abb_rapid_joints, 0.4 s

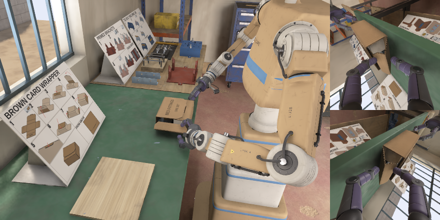R joints 13 56 -64 113 -1 -4 12, 332 -134 46, 50 75 -44, -12 56 82, 32, tips 0 -22 146, 0 27 146. L joints -1 48 -37 110 -22 -1 7, 338 140 46, 46 -77 -43, 14 54 -83, 32, tips 0 22 146, 0 -27 147. Torso joints 537. Base. Camera 259 987 664, 15 -84 -52, -98 -19 2
T_ROB_R: MoveAbsJ [12.8,55.7,-64.2,112.8,-1.1,-4.2,12.2], vmax, fine, tool0;
T_ROB_R: g_MoveTo 31.8;
T_ROB_R: Set_thumb [0.0,-21.7,145.8];
T_ROB_R: Set_index [0.0,26.6,146.3];
T_ROB_L: MoveAbsJ [-0.6,48.2,-36.8,109.7,-22.5,-0.9,7.0], vmax, fine, tool0;
T_ROB_L: g_MoveTo 31.8;
T_ROB_L: Set_thumb [0.0,21.8,146.1];
T_ROB_L: Set_index [0.0,-26.6,146.7];
Set_torso [536.8];
Set_base [0.0,0.0,0.0];

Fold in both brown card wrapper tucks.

T_ROB_R: MoveAbsJ [14.3,55.0,-66.1,112.8,-0.3,-5.0,12.2], vmax, fine, tool0;
T_ROB_R: g_MoveTo 30.2;
T_ROB_R: Set_thumb [0.0,-16.5,144.4];
T_ROB_R: Set_index [0.0,20.4,144.3];
T_ROB_L: MoveAbsJ [0.1,47.2,-37.3,109.5,-23.0,-1.8,6.9], vmax, fine, tool0;
T_ROB_L: g_MoveTo 33.3;
T_ROB_L: Set_thumb [0.0,22.1,145.6];
T_ROB_L: Set_index [0.0,-26.0,146.8];
